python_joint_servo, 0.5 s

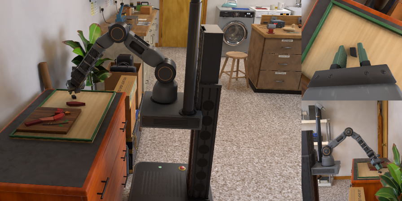R joints 2 45 98 -83 34 -57, 616 -119 66, 42 -57 -71, -80 -60 0, 31. Torso joints 444. Base. Camera 47 1514 755, 5 -91 -41, -100 -7 1
arm.servo_j([0.027, 0.787, 1.715, -1.447, 0.593, -0.989])
arm.gripper.move(0.031)
torso.move(0.444)
base.move(0.000, 0.000, 0.000)

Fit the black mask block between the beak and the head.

arm.servo_j([0.041, 0.839, 1.681, -1.485, 0.583, -0.957])
